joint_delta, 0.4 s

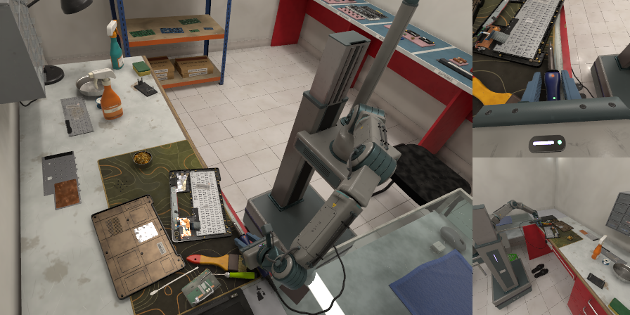R joints 51 69 -24 62 -26 78 -54, 185 -588 781, -81 -1 -59, -1 100 0, 33. Torso joints 434. Base. Camera 528 -936 1615, -56 43 -71, 51 85 12

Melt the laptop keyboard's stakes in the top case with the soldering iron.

R492509504480505519503497
